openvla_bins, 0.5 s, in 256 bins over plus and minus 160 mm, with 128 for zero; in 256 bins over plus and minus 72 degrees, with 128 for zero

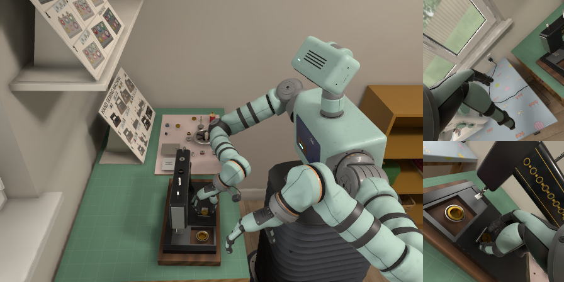R -22 237 1175, -3 80 59, -100 -2 -2, 31, tips 17 17 104, 20 58 105, 5 63 107. L 88 225 752, -3 80 59, 98 -9 16, 81, tips 13 10 103, 18 -89 104, 3 -90 105. Base. Camera 966, 3 -81 -59

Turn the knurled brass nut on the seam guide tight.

129 126 127 128 128 128 93 126 130 128 128 128 128 129 122 126 128 128 128 128 128 128 255 128 128 128 128 128 128 128 128 128 128 128 128
